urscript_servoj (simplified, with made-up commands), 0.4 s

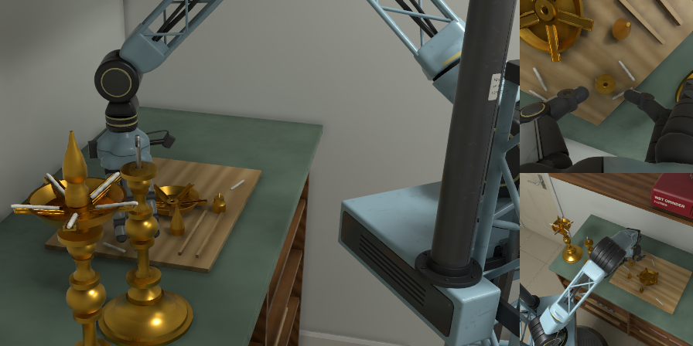R joints -24 46 29 98 -29 44 -108, 556 488 75, 0 1 -100, -100 9 0, 59, tips 0 -42 166, 30 125 157, 0 40 168, -30 124 157. Torso joints 546. Base. Camera -689 796 756, 81 -39 -43, -42 -91 3
servoj([-0.4176, 0.7963, 0.5003, 1.7138, -0.5127, 0.7595, -1.8797])
rq_move(157)
set_thumb([0.000, -0.042, 0.166])
set_index([0.030, 0.125, 0.157])
set_middle([0.000, 0.040, 0.168])
set_ring([-0.030, 0.124, 0.157])
set_torso([0.546])
set_base([0.000, 0.000, 0.0000])

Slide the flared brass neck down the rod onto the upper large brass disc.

servoj([-0.4202, 0.8014, 0.4963, 1.7126, -0.5174, 0.7517, -1.8774])
rq_move(159)
set_thumb([0.000, -0.040, 0.164])
set_index([0.030, 0.124, 0.157])
set_middle([0.000, 0.038, 0.166])
set_base([0.000, 0.000, -0.0004])
